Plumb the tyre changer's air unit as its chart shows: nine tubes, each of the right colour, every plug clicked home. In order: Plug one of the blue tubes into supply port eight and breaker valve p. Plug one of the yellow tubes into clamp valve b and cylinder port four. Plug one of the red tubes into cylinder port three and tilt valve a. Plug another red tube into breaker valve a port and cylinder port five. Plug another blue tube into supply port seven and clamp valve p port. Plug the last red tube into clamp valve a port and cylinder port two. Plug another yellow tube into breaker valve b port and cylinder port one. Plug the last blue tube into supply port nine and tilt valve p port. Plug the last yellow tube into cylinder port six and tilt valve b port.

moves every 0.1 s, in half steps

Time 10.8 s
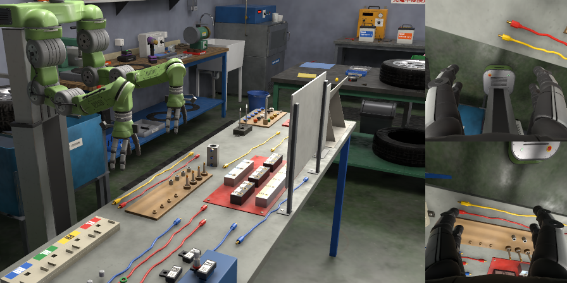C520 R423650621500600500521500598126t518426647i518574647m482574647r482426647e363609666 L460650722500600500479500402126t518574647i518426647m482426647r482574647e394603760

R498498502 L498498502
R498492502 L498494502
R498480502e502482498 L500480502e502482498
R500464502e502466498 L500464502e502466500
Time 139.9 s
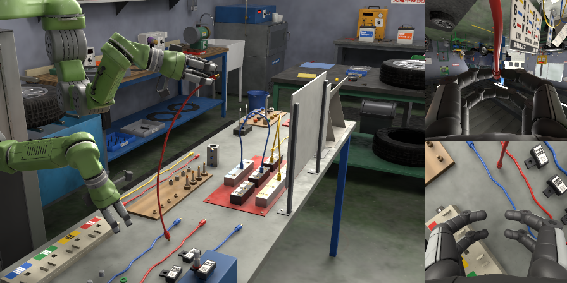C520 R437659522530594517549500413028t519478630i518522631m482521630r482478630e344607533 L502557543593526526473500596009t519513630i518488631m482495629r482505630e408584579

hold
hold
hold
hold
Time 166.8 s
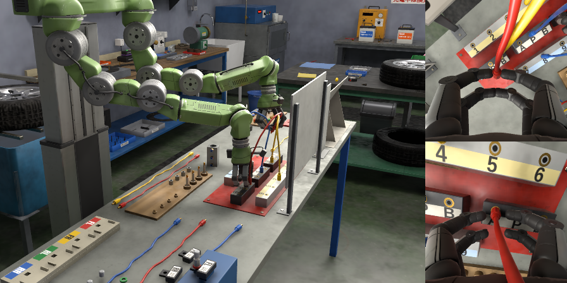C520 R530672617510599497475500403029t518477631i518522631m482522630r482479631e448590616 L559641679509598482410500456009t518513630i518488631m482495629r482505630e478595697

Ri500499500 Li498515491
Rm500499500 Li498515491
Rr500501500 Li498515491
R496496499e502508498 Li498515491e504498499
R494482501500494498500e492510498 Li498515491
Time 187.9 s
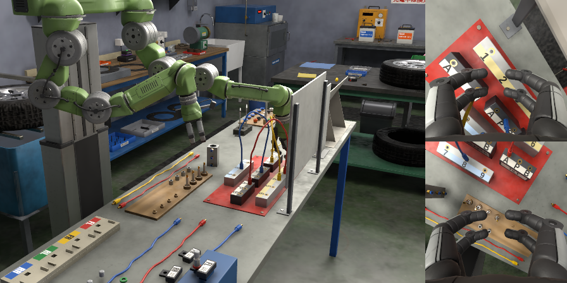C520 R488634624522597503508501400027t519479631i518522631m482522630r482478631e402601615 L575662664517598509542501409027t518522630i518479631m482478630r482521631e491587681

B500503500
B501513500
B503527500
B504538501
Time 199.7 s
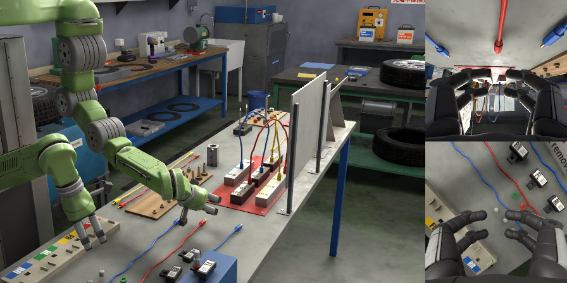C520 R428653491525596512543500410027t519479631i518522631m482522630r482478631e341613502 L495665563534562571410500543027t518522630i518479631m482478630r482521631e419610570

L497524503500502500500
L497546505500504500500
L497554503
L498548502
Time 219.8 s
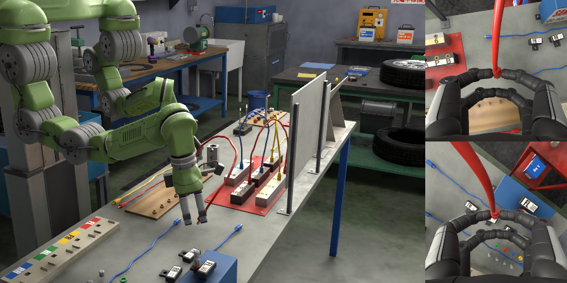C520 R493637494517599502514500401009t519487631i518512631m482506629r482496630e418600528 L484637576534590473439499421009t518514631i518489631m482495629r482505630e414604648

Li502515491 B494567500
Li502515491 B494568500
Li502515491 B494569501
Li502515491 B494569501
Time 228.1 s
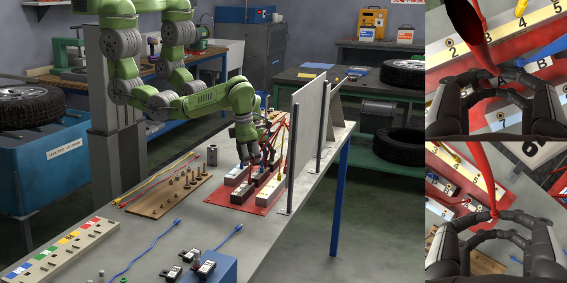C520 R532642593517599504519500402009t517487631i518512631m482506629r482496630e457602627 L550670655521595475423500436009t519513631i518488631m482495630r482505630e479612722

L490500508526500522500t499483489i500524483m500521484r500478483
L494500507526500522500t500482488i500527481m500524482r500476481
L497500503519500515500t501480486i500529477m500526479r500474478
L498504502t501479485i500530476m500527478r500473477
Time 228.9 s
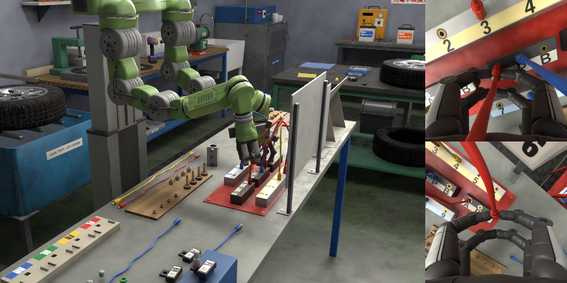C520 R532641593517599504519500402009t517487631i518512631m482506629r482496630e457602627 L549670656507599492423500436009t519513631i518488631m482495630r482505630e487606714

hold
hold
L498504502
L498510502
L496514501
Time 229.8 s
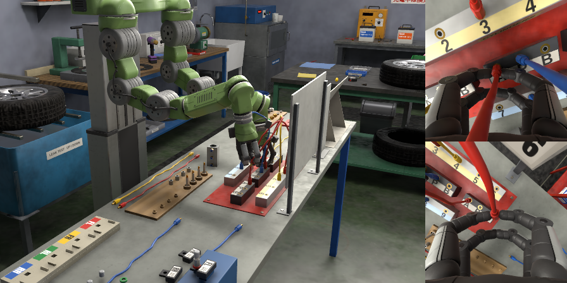C520 R532641593517598504519500402009t517487631i518512631m482506629r482496630e457602627 L549672656508599491423501436009t519513631i518488631m482495630r482505630e487607714

L492524506
R500498502
L492522508
Rt501519487i499470472
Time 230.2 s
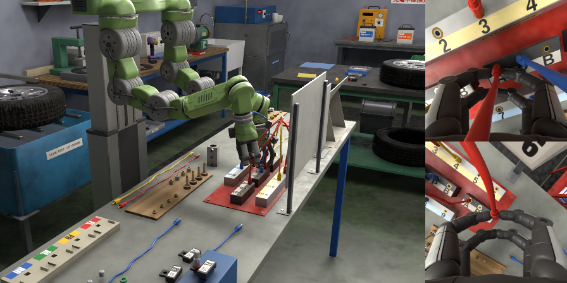C520 R532641593517598504519500402009t517487631i518512631m482506629r482496630e457602627 L549672656509599491423501436009t519513630i518487631m482495630r482505630e487607715

Ri499470472
Ri499470472
Ri499470472 L492520508
Ri499470473 L492516506
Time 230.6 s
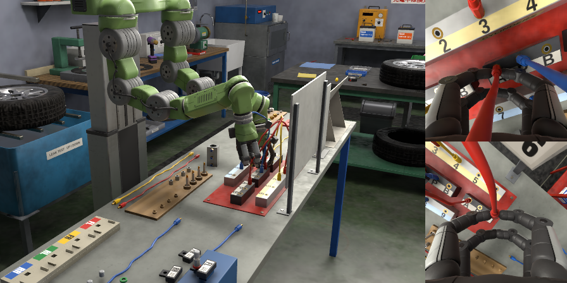C520 R532641593517598504519500402009t518487631i518512631m482506629r482496630e457602627 L549672656509599491423501436009t519513630i518487631m482495630r482505630e487607715

Ri499470473 L495512505
Ri499470473 L497506503
Ri498470473 L497500503
Ri498470473 L498500502
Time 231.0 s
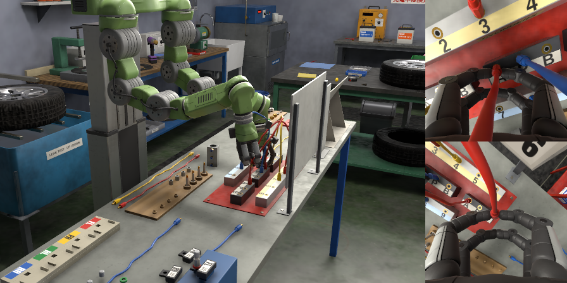C520 R532642592517599504519500402009t518487631i518512631m482506629r482496630e457602627 L549672656508599492423501436009t519513631i518488631m482495630r482505630e487607714

Ri498470473
Ri498470473
Ri498470473
Ri498470473 Lt499482487i500527480m500524481r500476480
Ri498470473 Lt499492495i500513493m500511493r500489493
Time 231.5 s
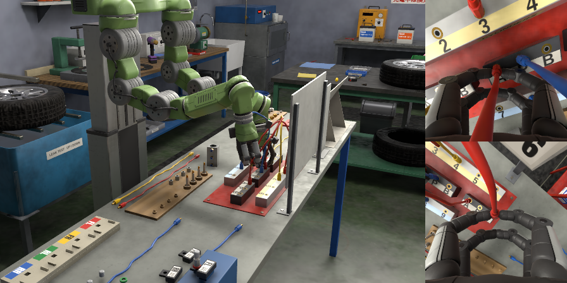C520 R532641593517599504519500402009t518487631i518512631m482506629r482496630e457602627 L549672656507599492423501436009t519513631i518488631m482495630r482505630e487606714

Ri498470473 L497500503t500501500i500501500m500501500r500499500
Ri498470473 Li500499500m500499500r500501500
Ri498470473 Lt500502500i500498500m500498500r500501500
Ri498470473 Lt500503500i500497500m500498499r500502499
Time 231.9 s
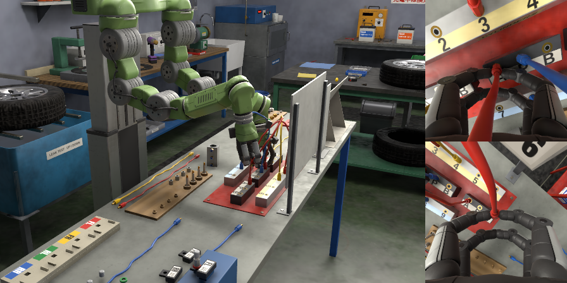C520 R532641593517599504519500402009t518487631i518512631m482506629r482496630e457602627 L548672657507599492423500436012t519514631i518487631m482493630r482507631e487606714

Ri498470473 Lt500505500i500495500m500496500r500504500
Ri498470473 Lt500509500i500491500m500488500r500513500
Ri498470473 Lt500506500m500487500r500513500
Ri498470473 Lt500503500i500496500r500511500
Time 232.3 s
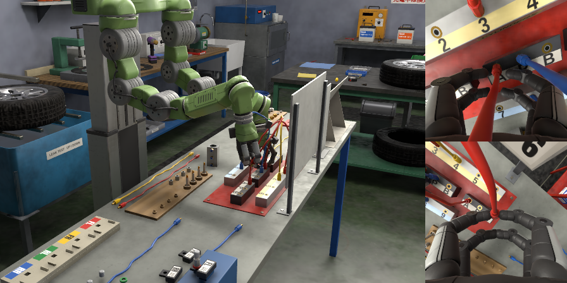C520 R532641593517599504519500402009t518487631i518512631m482506629r482496630e457602627 L548672656507599492423500436028t519522631i518479631m482482630r482518630e487606714

Ri498470473 Li500499499m500495500
Ri498470473
Ri498470473
Ri498470473
Ri498470473
Ri498470473
Ri498470473
Ri498470473 L495486503498506500500
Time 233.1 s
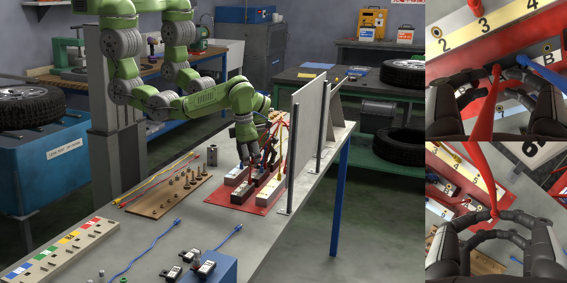C520 R532641593517599504519500402009t518487631i518512631m482506629r482496630e457602627 L548672656507599492423500436027t519522631i518479630m482479630r482522631e487606714

Ri498470473 L493468505496514499500
Ri498470473 L480462496497522497500
Ri498470473 L464466486497530497500
Ri498470473 L448472505497530497500
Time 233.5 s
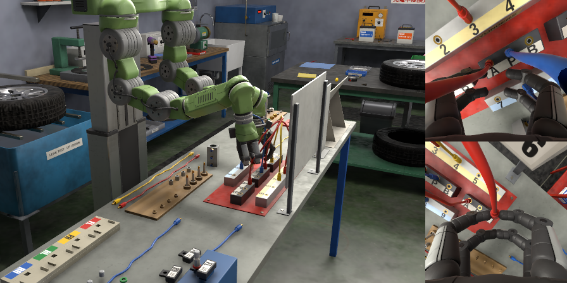C520 R532641593517599504519500402009t518487631i518512631m482506629r482496630e457602627 L545665655507599489414500449028t519522631i518478630m482479630r482522631e484606716

Ri498470473 L434478537495526497500
Ri498470473 L434486567492518498500
Ri498470473 L441488581492510498500t499500500
R497496503498500500500i498470473 L459492563t499501500
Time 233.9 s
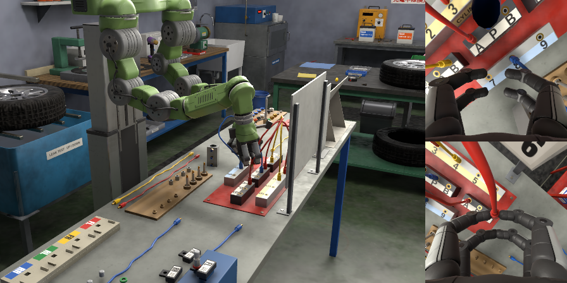C520 R532642592517599504519501402009t518487631i518512631m482506629r482496630e457602627 L533662664508598483408500460026t519521631i518478630m482479630r482522631e470607730

Ri498470473
R500500500i498470473 L497500503
Ri498470473
Ri498470473
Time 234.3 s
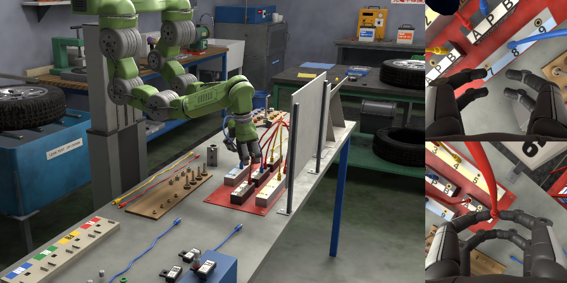C520 R532641593517599503519500402009t518487631i518512631m482506629r482496630e457602627 L530661669508598482408500461027t518522631i518478630m482479630r482522631e468607732

Ri498470473
Ri498470473 L497498503
Ri498470473
Ri498471473
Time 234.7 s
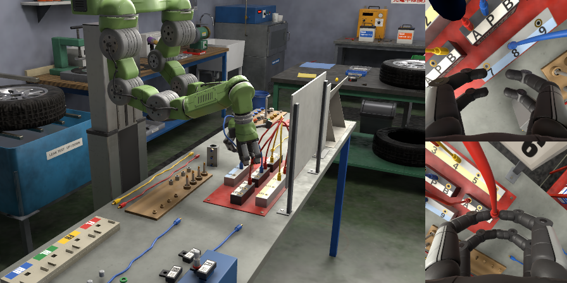C520 R532641593517599503519500402009t518487631i518512631m482506629r482496630e457602627 L530661669508598483408500461027t518522631i518478630m482479630r482522631e468607732

Ri498471473
R500500500i498470473
R511506498501504496500i498470473 L494492507
R524516495502508490500i498471473 L489482514
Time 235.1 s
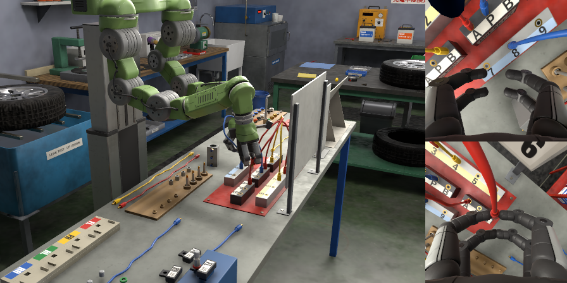C520 R533642592518598503518500402009t518487631i518512631m482506629r482496630e457602627 L530661670507598483408500461027t518522631i518478630m482479630r482522631e468607733

R541528491502514484500i498471473 L485472523
R556540490503518478500i498471473 L480462533
R556542506501522476500i498471473 L477460540
R548542531499526479500i498471473 L474464541502496500500
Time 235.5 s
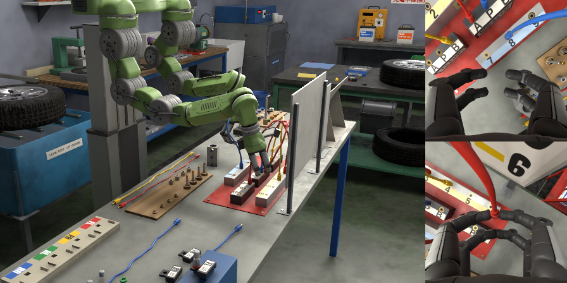C520 R543649590529596503508501400009t518487631i518512631m482506629r482496630e459606627 L526655675508598482408500461027t518522631i518478630m482479630r482522631e463604737

R536540559498528483500i498471474 L473472545503492503500
R523536579499530487500i498471474 L472478551503490503500
R513538579498532489500i498471474 L474482554503490503500
R508538567498532491500i498471474 L474484554503490503500
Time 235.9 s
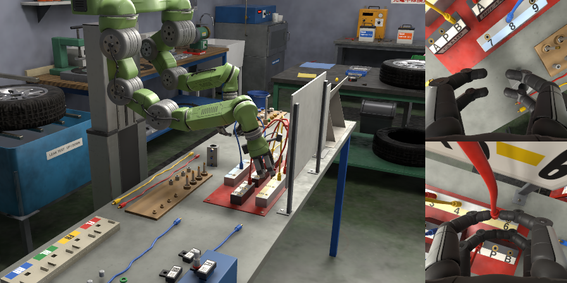C520 R551658605539592494484500401009t518487631i518512631m482506629r482496630e455613636 L520649686508598484411500455027t518522631i518478630m482479630r482522631e456601743

R504536548499526494500i498471474 L478488544504492501500
R502530529499520496500i498471474 L483492531504492501500
R499518512498512498500i498471474 L490496516
Ri498471474 L495498505
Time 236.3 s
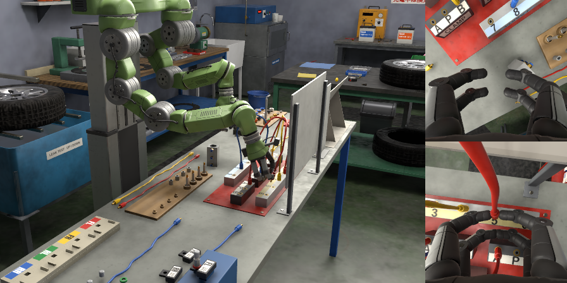C520 R551664611540591487469500405009t518487631i518512631m482506629r482496630e452616640 L517647693508599486413500451027t518522631i518478630m482479630r482522631e451601746

Ri497471474 Le517558487
R498498502i497471474 Le517556487
Ri497471474 Le517556487
Ri497471474 Le517556487
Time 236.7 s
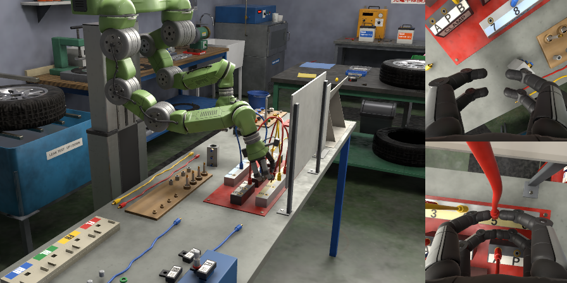C520 R551664611540591487469500405009t518487631i518512631m482506629r482496630e452616640 L517647693508599487413500451027t518522631i518478630m482479630r482522631e451601746

R498498502i497471474 Le517556487
R498498502i497471474 Le517556487
R498498502i497471474 Le517556487
Ri497471474 Le517556487
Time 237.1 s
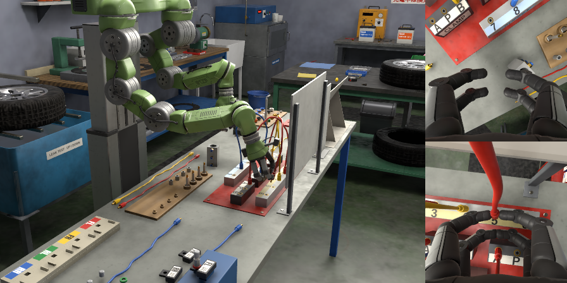C520 R551664612540591487469500405009t518487631i518512631m482506629r482496630e452616640 L517647693508599487413500451027t518522631i518478630m482479630r482522631e451601746

Ri497471474 Le515556487
Ri497471474 Le515556487
Ri497471474
Ri497471474
Ri497471474
R505500497i497471474
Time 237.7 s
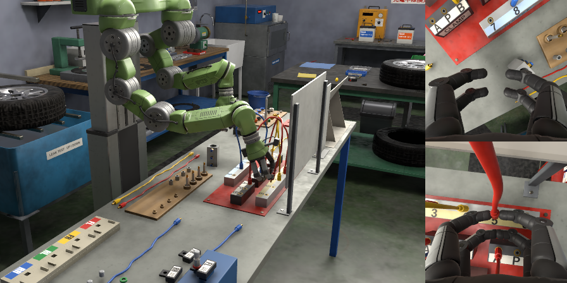C520 R551664612540591487469500405009t518487631i518512631m482506629r482496630e452616640 L517647693508599487413500451027t518522631i518478630m482479630r482522631e451601746

R513502495i497471474
R514508493i497471474
R509512496i497471474
R502512498i497471474
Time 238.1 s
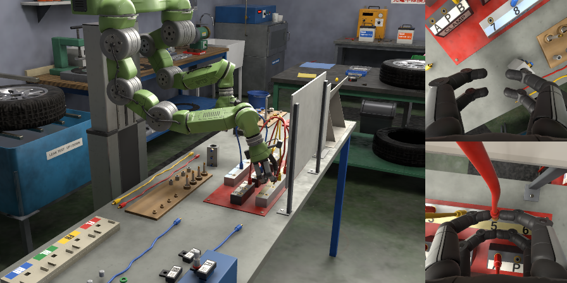C520 R554666610540591487469500405009t518487631i518512631m482506629r482496630e455615639 L517647693508599487413500451027t518522631i518478630m482479630r482522631e451601746

R496514501i497471474
R493510503i497471474
Ri497471474
Rt500520486i497471474
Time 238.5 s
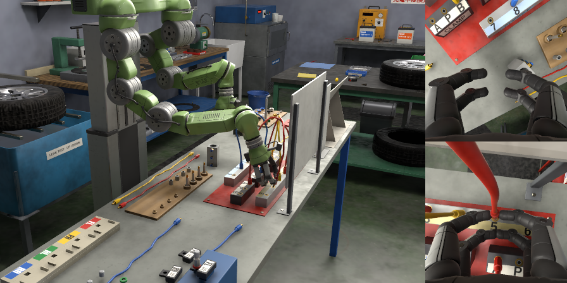C520 R554668611540591487469500405009t518487631i518512631m482506629r482496630e454616639 L517647693508599487413500451027t518522631i518478630m482479630r482522631e451601746

Ri497471474
Ri497471474
R498502502i497471474
R496506501i497471474
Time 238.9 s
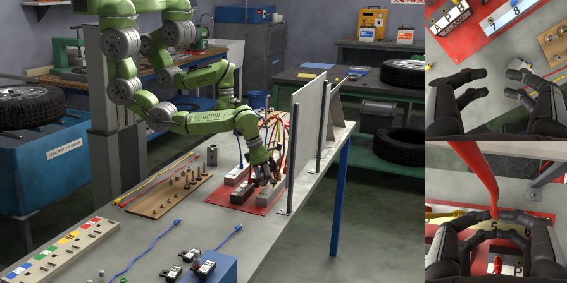C520 R554668611540591487469500405009t518487631i518512631m482506629r482496630e454616639 L517647693508599487413500451027t518522631i518478630m482479630r482522631e451601746

R496508501i497471474
R496508501i497471474
R491506502501500506500i497471474
R487504505505500515500i497471474
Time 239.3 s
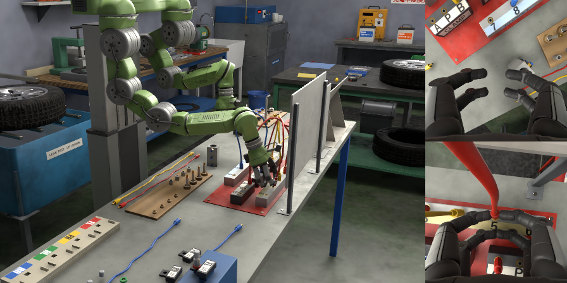C520 R553669611539591487469500405009t518487631i518512630m482506629r482496630e454616639 L517646693508599487413500451027t518522631i518478630m482479630r482522631e451601746

R485504505509500525500i497471474
R483504504510500531500i497471474
R485504505509500533500i497471475
R487502505511500535500i497471475
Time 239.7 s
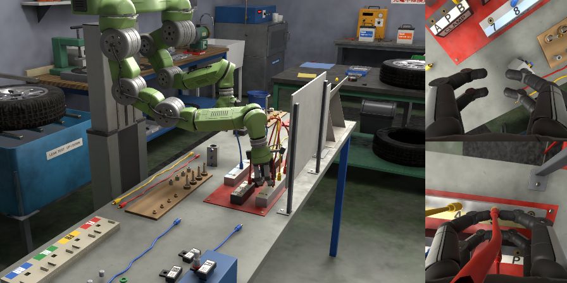C520 R551670612524597492469500405009t518487631i518512630m482506629r482496630e462610637 L517647693508599487413500451027t518522631i518478630m482479630r482522631e451601746

R493500503508500526500i497471475
R496502501i497471475
R496504501i497471475
Ri497471475
